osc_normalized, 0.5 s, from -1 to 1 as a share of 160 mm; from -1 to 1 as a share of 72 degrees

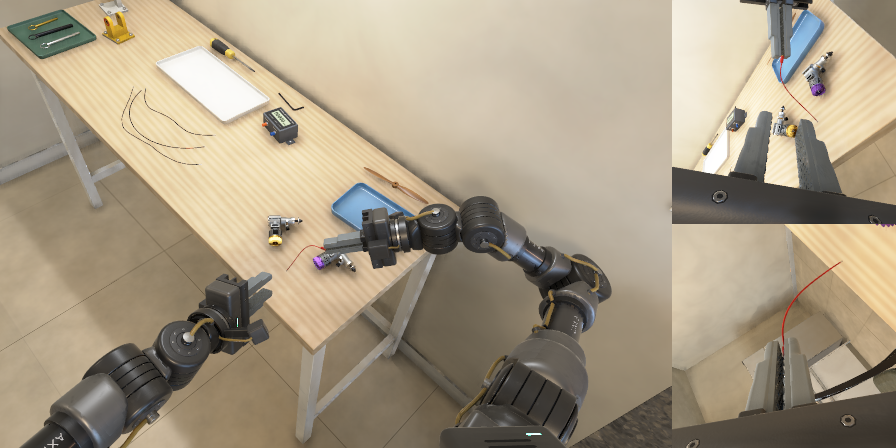R 491 -367 156, 72 61 -32, -41 0 -91, 4. L 502 -196 197, 13 -91 -38, -33 32 -89, 22. Camera 173 109 920, 35 -53 -77, -77 -63 9

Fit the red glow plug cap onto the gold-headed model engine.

[-0.022, 0.359, 0.085, 0.240, -0.065, 0.074, 1.00, 0.014, -0.200, -0.065, -0.008, 0.001, -0.001, 0.60]
